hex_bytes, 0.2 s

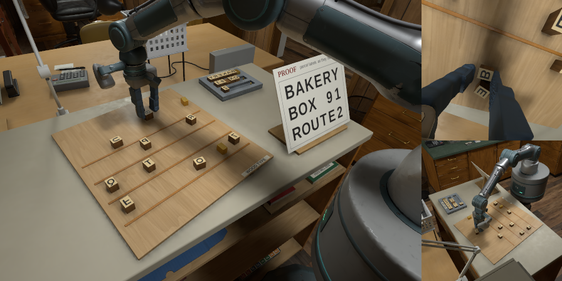R -205 481 679, 0 100 0, -71 0 -70, 34. Base. Camera 514, 2 66 75, 100 -3 0

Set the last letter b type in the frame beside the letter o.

8007F6815800800800A06800800800
